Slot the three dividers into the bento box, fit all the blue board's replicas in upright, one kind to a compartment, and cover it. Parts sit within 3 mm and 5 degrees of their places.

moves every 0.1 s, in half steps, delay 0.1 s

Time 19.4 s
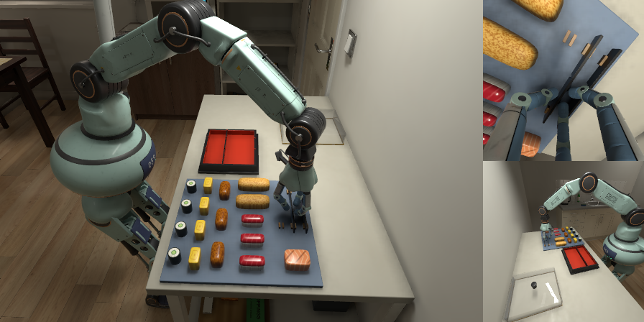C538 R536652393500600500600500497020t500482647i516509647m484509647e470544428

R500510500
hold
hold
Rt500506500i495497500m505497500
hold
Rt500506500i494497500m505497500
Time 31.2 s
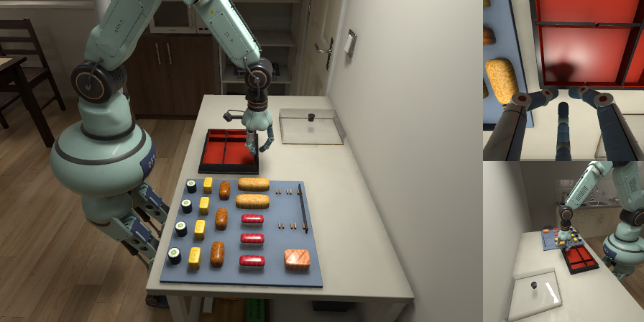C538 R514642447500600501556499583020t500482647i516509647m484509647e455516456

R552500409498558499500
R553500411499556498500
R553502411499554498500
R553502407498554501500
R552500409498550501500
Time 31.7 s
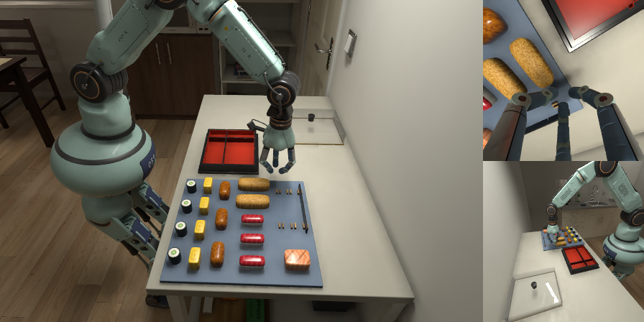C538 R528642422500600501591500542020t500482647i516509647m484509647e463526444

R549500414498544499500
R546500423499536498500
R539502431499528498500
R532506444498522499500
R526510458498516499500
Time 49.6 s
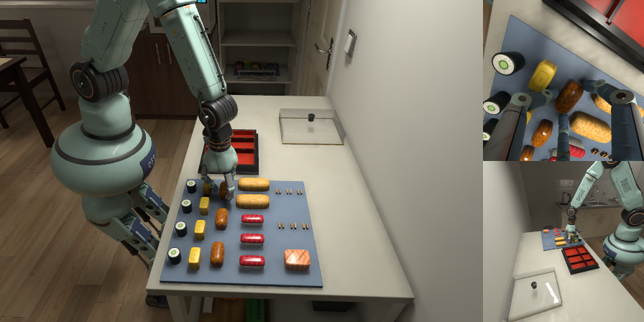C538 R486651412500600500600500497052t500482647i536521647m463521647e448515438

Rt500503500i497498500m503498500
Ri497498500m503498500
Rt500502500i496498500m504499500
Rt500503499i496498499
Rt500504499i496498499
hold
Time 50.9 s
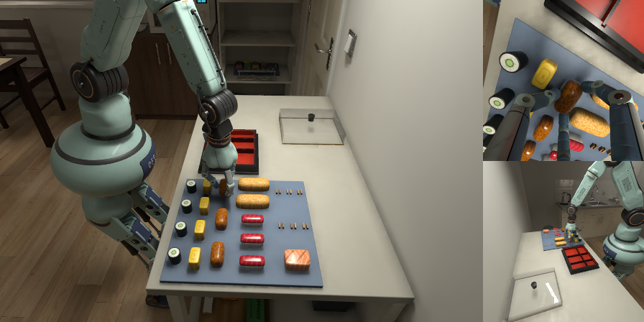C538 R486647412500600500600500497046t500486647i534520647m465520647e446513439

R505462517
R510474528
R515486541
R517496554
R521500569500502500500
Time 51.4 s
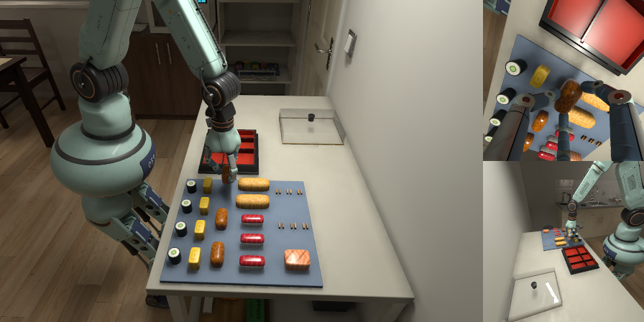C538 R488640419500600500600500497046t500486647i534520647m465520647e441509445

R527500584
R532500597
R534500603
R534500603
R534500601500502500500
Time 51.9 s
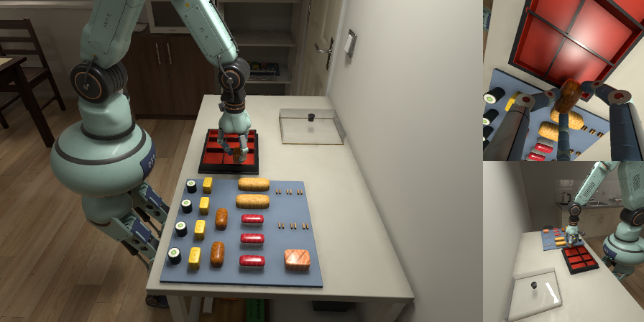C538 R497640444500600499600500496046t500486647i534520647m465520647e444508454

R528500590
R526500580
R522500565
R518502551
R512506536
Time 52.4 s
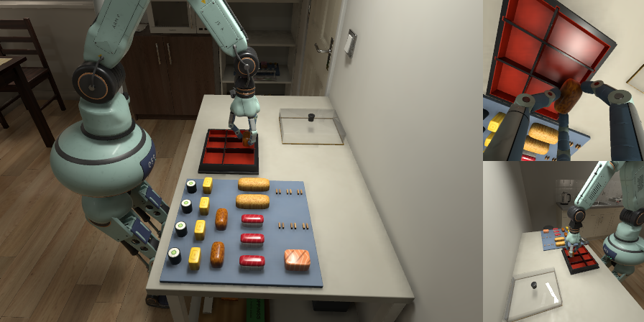C538 R504640466500600499600500495046t500486647i534520647m465520647e448510464

R509508525
R504506514
R501502504
hold
hold
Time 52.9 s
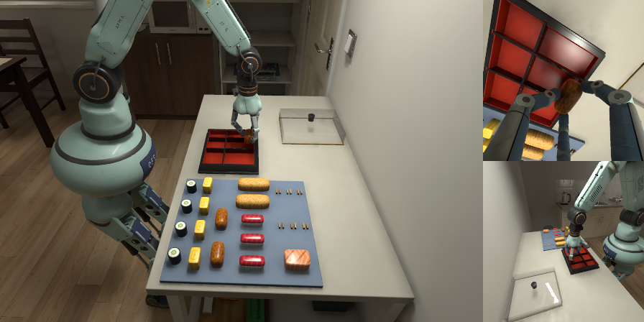C538 R505641471500600499600500495046t500486647i534520647m465520647e450512466

hold
R499504498
R497508497
R498512499
R500514500
R500516500
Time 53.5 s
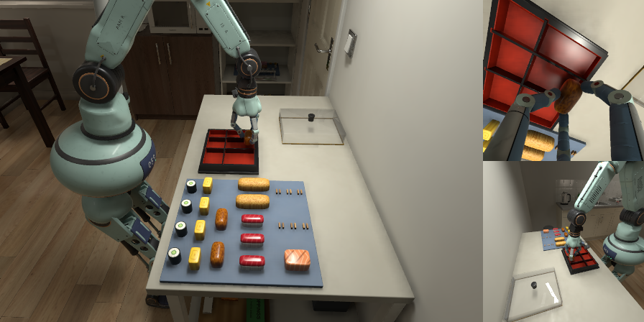C538 R505643470500600500600500495046t500486647i534520647m465520647e451512466

R500514500
R500512500
R502512499
R504510499
R504508499
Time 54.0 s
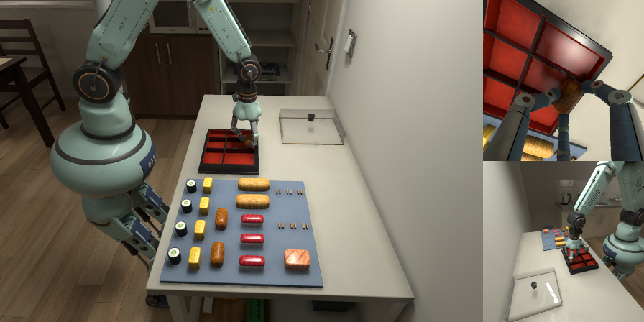C538 R505646470500600500600500495046t500486647i534520647m465520647e453514466

hold
R500504500
hold
hold
Rt500498499i503502500m497502500
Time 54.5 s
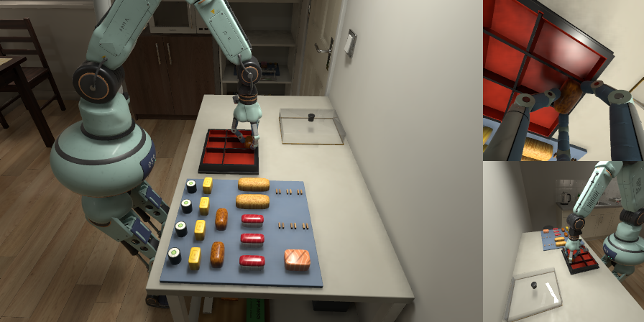C538 R506648470500600500600500495046t500486647i533520647m465520647e454515466

Ri504502500m496502500
hold
Rt500497500i504503500m497502500
Rt500496501i504503500m497502500
Ri504503500
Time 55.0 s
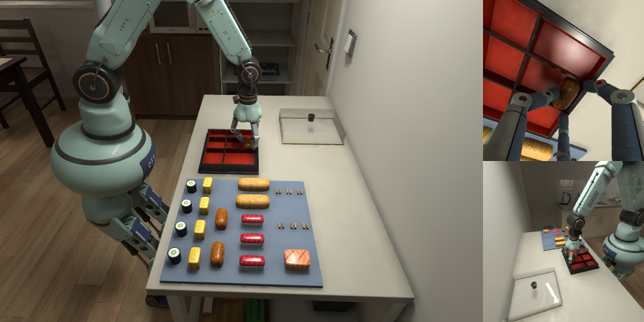C538 R506648470500600500600500495054t500483646i537522647m462522647e454515466

hold
Rm500500501
Ri500499501m502499501
Ri499498501
Ri498498500m503498500
Ri497498500
R500500500i496498499m504498499
R500486500i496498499m503498498
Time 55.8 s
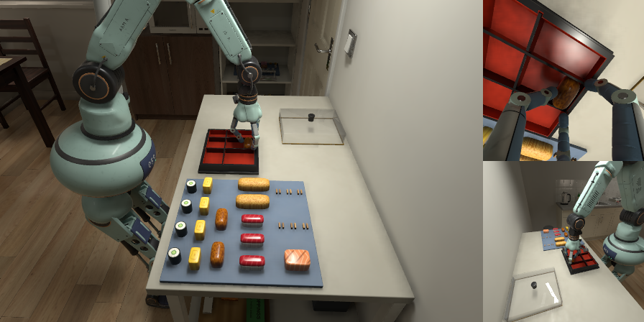C538 R506648470500600499600500495056t500481647i539523647m462522648e454515466

R499472498i498499499m501499499
R496472486i501501500m498501500
R492480471i503501500m496502500
R489490451
R487496435i502501500m498501500
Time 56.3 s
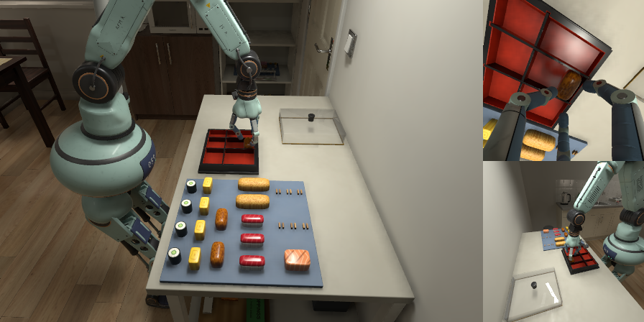C538 R505642467500600500600500495054t500481647i537522646m463521647e450512464

R482500420
R477500407
R474500397
R475500393
R475500391
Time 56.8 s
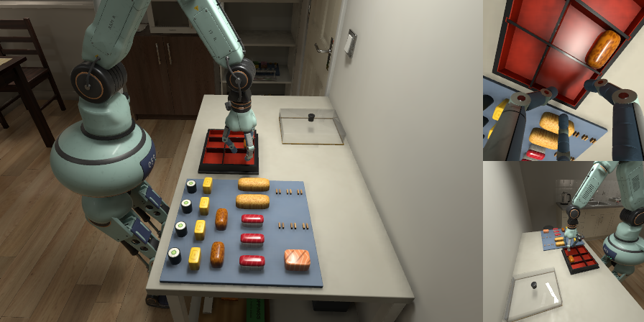C538 R499642444500600500600500495057t500481647i539522646m461522647e447510455

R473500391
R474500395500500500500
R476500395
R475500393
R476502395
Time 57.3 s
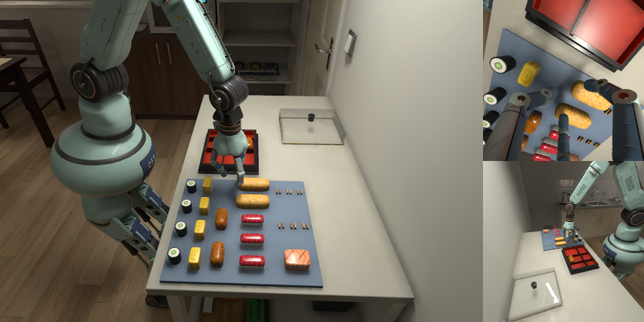C538 R492642415500600501600500495057t500481647i539522646m461522647e445511442

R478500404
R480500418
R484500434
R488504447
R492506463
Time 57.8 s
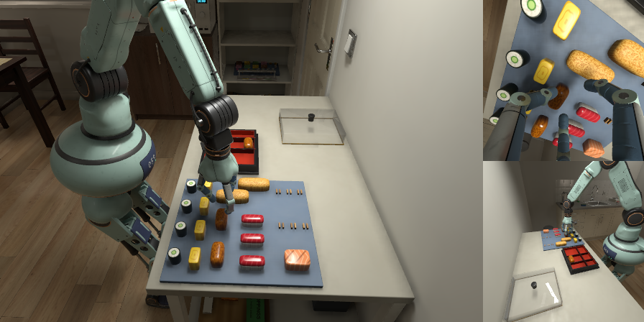C538 R486642390500600501600500495057t500481647i539522646m461522647e444515430

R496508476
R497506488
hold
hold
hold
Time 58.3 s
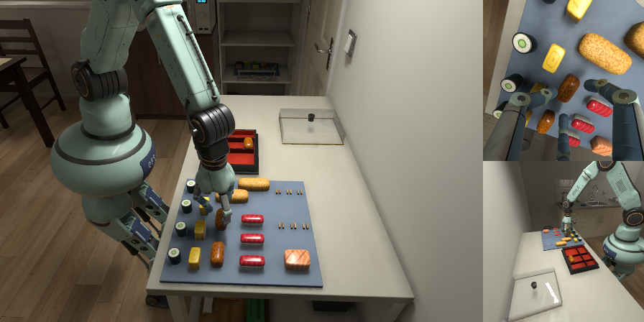C538 R485643384500600500600500495057t500481647i539522646m461522647e444517427

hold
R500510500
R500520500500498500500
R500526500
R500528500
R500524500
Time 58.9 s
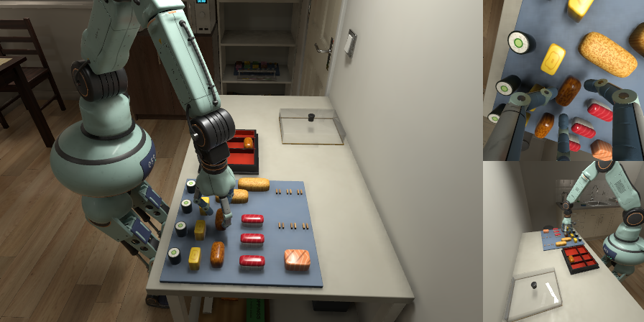C538 R485647384500600500600500496057t500481647i539522646m461522647e446518425

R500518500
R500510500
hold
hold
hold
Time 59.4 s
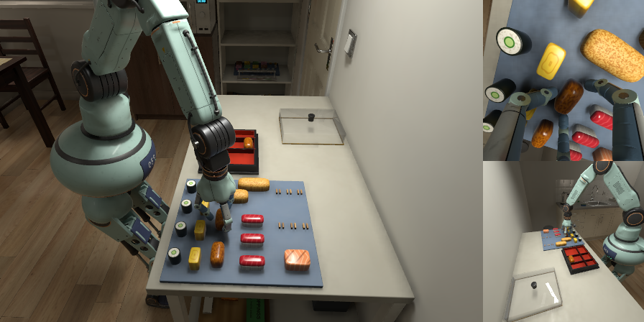C538 R485651384500600500600500496057t500481647i539522646m461522647e447521424

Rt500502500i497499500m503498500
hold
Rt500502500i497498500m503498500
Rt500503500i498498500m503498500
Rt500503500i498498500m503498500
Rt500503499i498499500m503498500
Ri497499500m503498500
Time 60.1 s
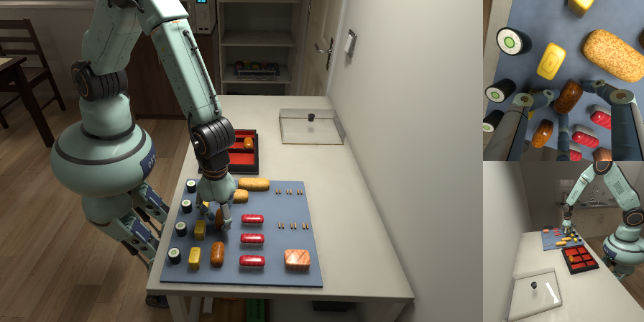C538 R485651384500600500600500496048t500485647i535520646m466520647e447521424

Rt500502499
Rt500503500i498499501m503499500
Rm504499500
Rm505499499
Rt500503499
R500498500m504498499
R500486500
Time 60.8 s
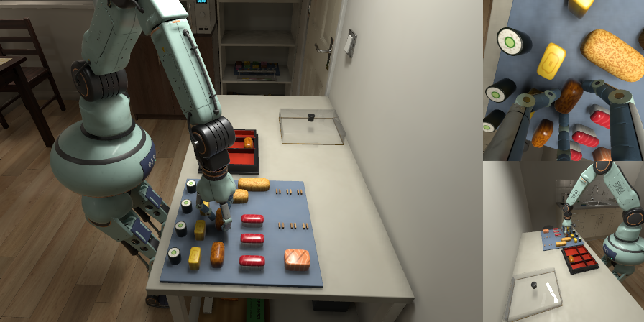C538 R485651384500600500600500496046t500486647i536520648m467520647e447520424

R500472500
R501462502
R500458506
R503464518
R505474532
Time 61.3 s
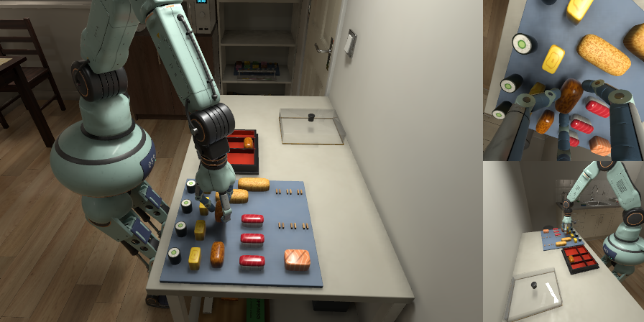C538 R485642385500600500600500496046t500487647i536520648m467520647e444516427

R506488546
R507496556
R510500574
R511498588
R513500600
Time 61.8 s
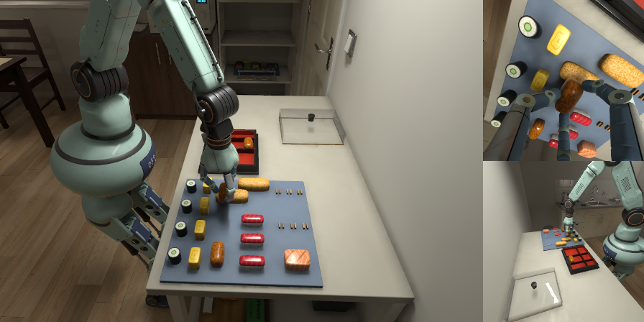C538 R487640401500600500600500496046t500487647i536520648m467520647e443512436

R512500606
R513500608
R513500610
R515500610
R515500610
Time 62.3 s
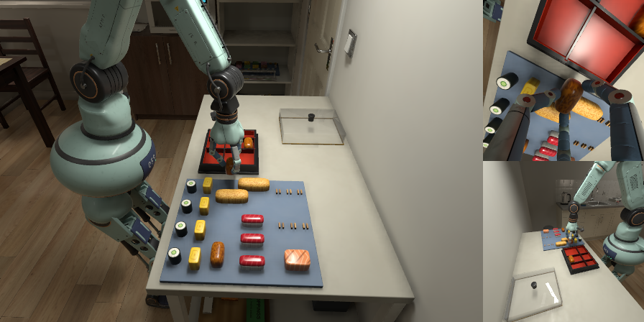C538 R491640431500600499600500496046t500487647i536520648m467520647e442508449

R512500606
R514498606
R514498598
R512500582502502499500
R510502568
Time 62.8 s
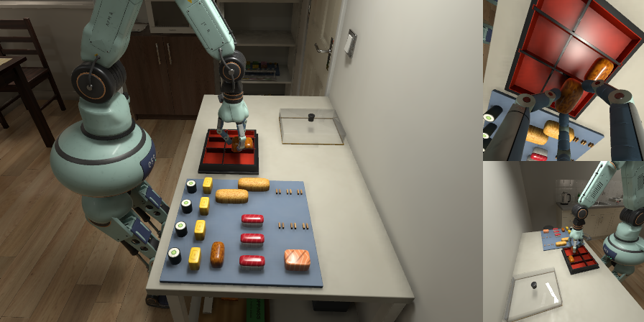C538 R495640459500600499600500496046t500487647i536520648m467520647e443507460

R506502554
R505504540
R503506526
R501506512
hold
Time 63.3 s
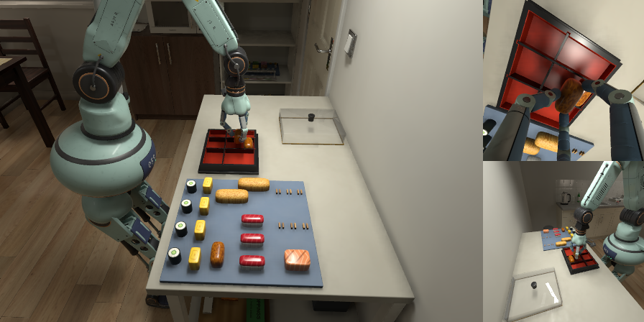C538 R496641470500600500600500495046t500487647i536520648m467520647e444508465

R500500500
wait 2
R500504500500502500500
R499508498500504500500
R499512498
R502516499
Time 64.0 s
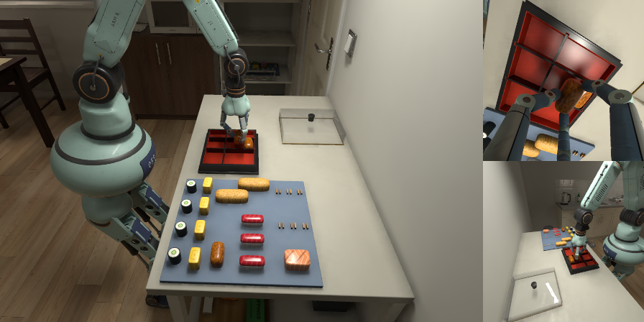C538 R496642470500600500600500493046t500487647i536520648m467520647e445509466

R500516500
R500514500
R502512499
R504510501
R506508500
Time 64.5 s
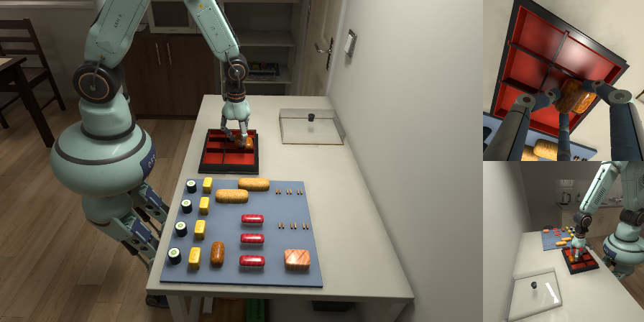C538 R496646470500600500600500493046t500487647i536520648m467520647e448511466

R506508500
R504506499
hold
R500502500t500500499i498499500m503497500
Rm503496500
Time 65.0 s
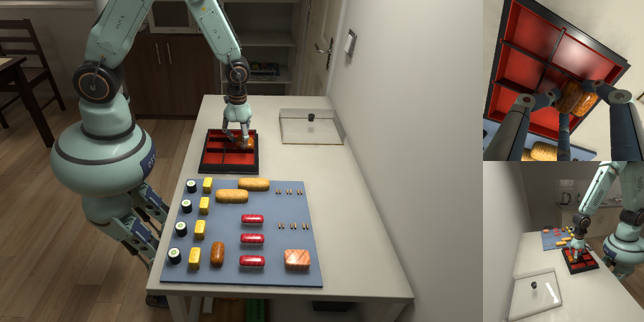C538 R497648470500600500600500493046t500487647i536520648m467520647e450512466

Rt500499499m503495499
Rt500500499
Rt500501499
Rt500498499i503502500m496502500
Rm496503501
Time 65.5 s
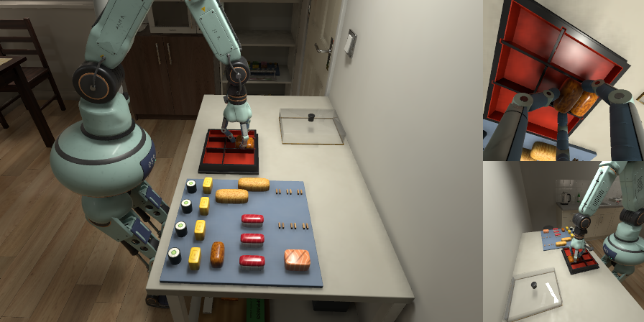C538 R497648470500600501600500493047t500485646i536520648m467517647e450512466

Ri504502500m497504501
Rt500498500m497503500
Rt500498501
Rt500499501i501501501
Ri500500501
Ri498500501
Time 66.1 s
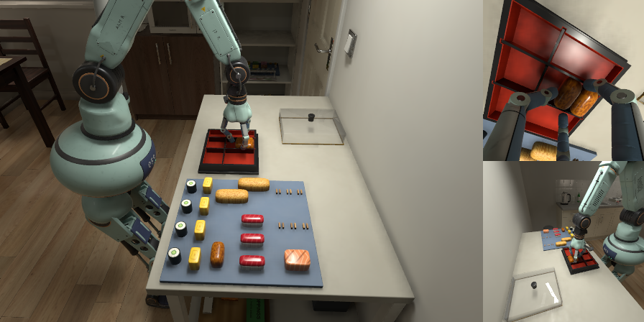C538 R497648470500600500600500493055t500481646i538521647m462521647e450512466

Ri498499500
Ri498499500
hold
Ri499499500
hold
R499496498i500499500
R499480498
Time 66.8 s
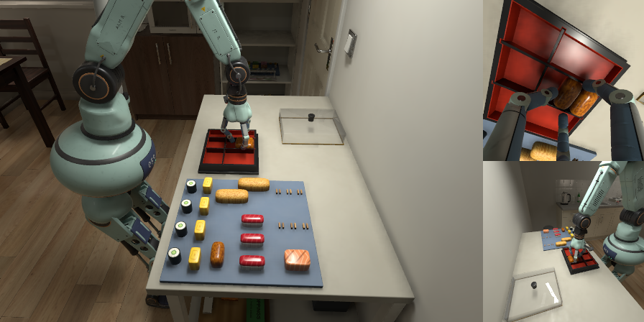C538 R497648470500600501600500493054t500481647i537521648m462521647e450512466

R498472492i501500499
R497476480i501501499m500501500
R496484462i502502499
R495492443m499501500
R492498425
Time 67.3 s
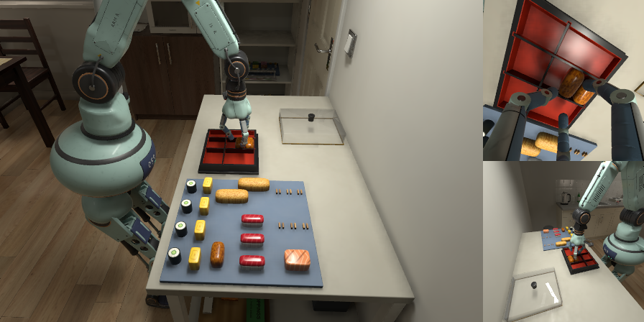C538 R497642465500600500600500493055t500481647i538521647m462522647e446509464

R488500410
R487500398
R488500394
R489500391
R488500387
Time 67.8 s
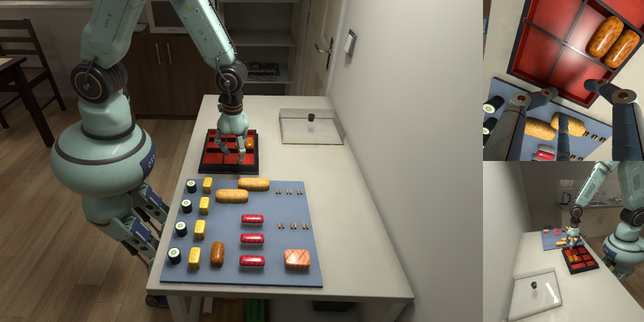C538 R494642441500600501600500493056t500481647i539522647m461522647e444509453

R488500387498498501500
R487502390
R487500390
R487500392
R488500387
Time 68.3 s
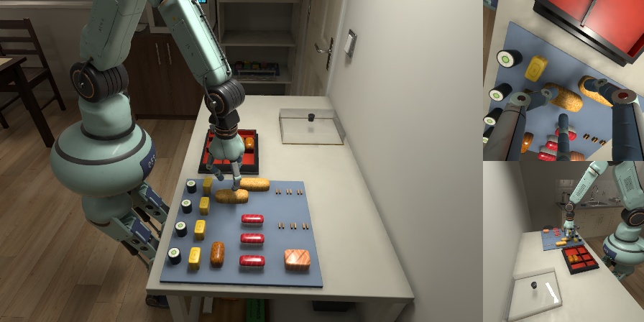C538 R490642410500600501600500494056t500481647i539522647m461522647e444512440

R488502387498498501500
R489500389
R489500389
R488500395
R489502408
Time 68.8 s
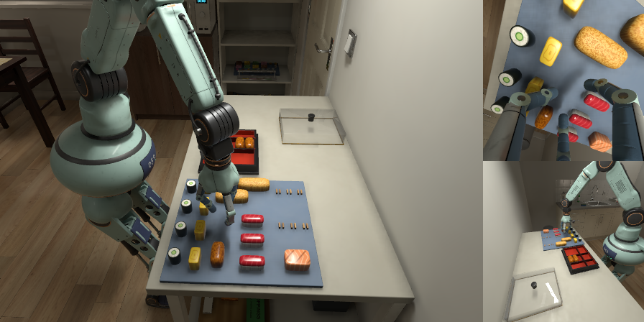C538 R487642380500600500600500495056t500481647i539522647m461522647e445518425

R491502422
R493502436
R495502450
R497506466
R497508480
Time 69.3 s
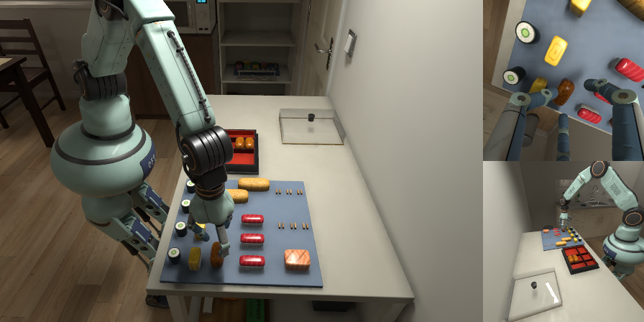C538 R484642359500600500600500495056t500481647i539522647m461522647e444525414

hold
R499500498
hold
hold
hold
R501510502500498500500
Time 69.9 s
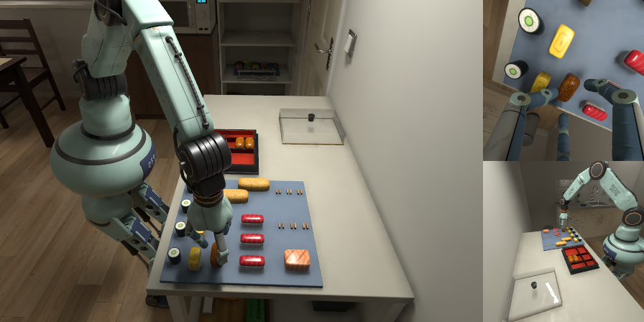C538 R484643356500600500600500495056t500481647i539522647m461522647e444526412

R501520502
R500526500
R500526500500498500500
R500524500
R500520500
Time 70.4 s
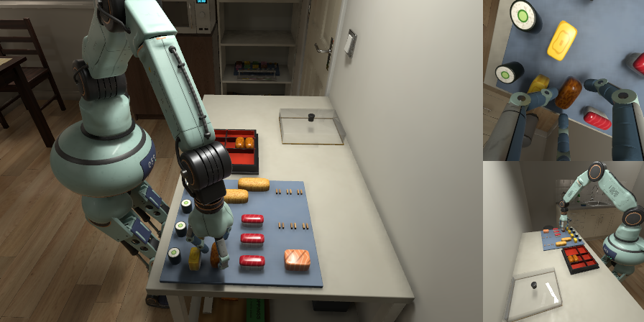C538 R484649357500600500600500497056t500481647i539522647m461522647e446529411

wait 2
R500500500
hold
Rt500502501i497498500m504498500
hold
Ri497498500
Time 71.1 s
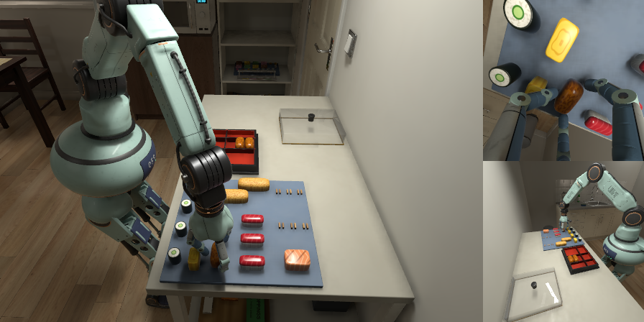C538 R484651357500600500600500497056t500481647i539522647m461522647e446530410

Rt500504499i497499500m504498500
Ri497499500
Ri497499500m504498500
Ri497499500m504498499
Rt500503499i497499500
hold
Rt500504499
hold
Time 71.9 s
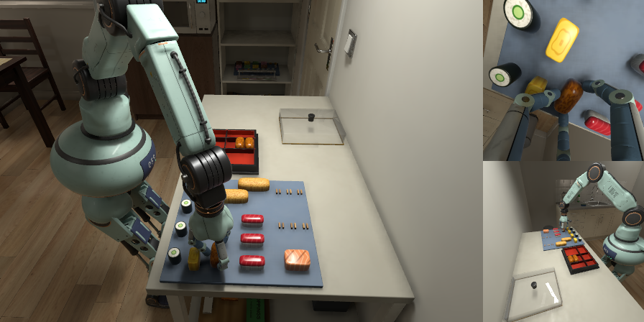C538 R484651357500600500600500497047t500486647i535520647m466520647e446530410

hold
R500486500
R500472500
R500462500
R499460504
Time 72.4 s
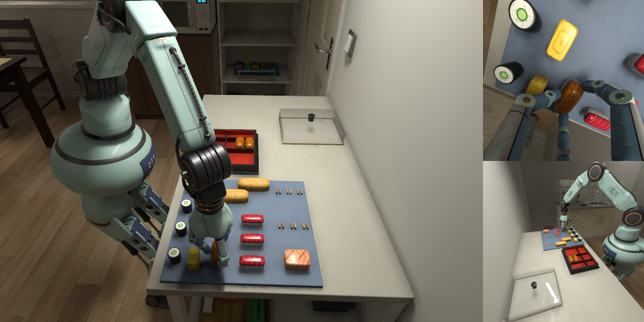C538 R484648357500600500600500497046t500487647i535521647m466520647e446529411

R500464515
R502472529
R503484541
R502494551
R501500566
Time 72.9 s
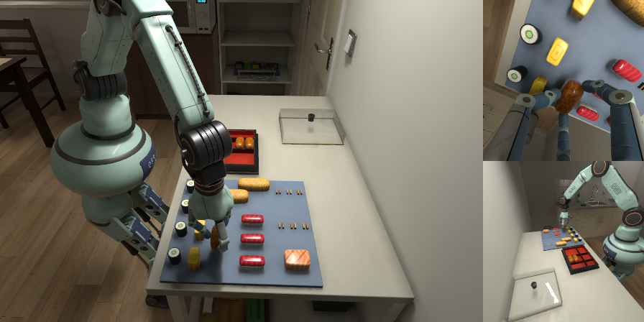C538 R484640362500600499600500497046t500487647i535521647m466520647e443522417

R503500580502500499500
R504500592
R502500599
R503498603
R504498607
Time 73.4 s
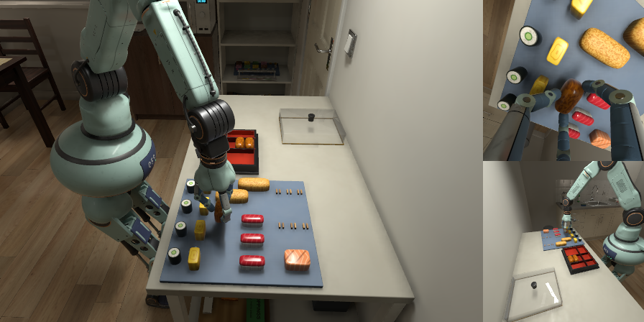C538 R485640384500600500600500497046t500487647i536521647m466520647e443515428

R504500605
R504500605
R504500605
R504500605
R503500603
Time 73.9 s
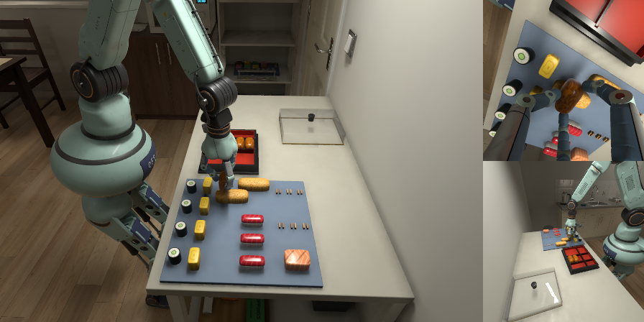C538 R486640413500600500600500497046t500487647i536521647m466520647e441509443

R505498604
R505498604
R504500605
R504500605
R504500598
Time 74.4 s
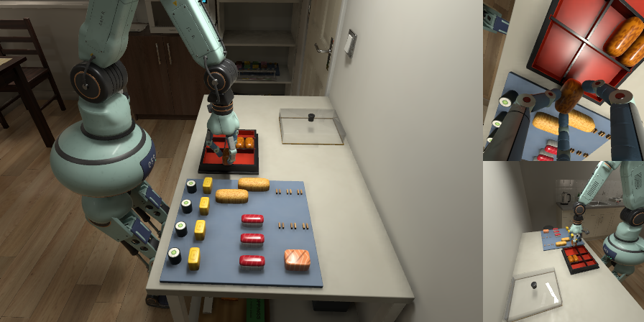C538 R487640442500600500600500497046t500487647i536521647m466520647e439506455

R503500588
R503500574
R503500564
R503502549
R502506537500500500500
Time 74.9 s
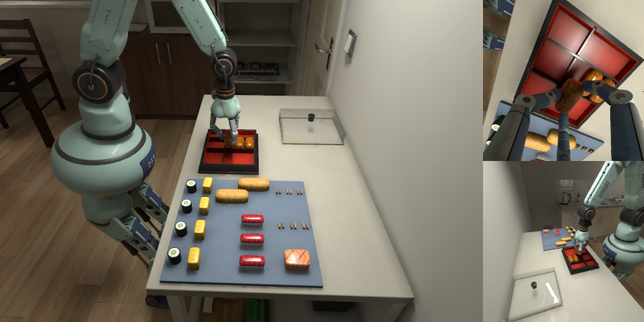C538 R488640465500600500600500497046t500487647i536521647m466520647e439505463

R502508522
R501504512
hold
hold
hold
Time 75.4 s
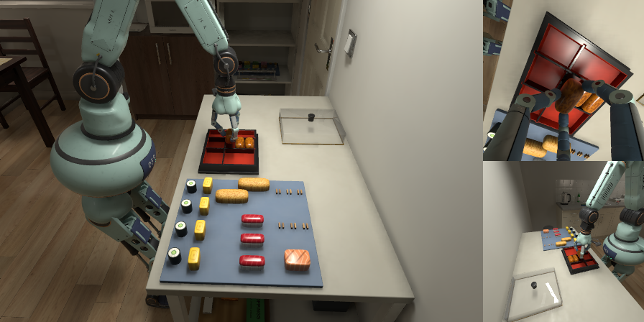C538 R488641471500600500600500497046t500487647i536521647m466520647e440506466

hold
R500504500500502500500
R500508500500504500500
R500512500
R500512500
R500510500
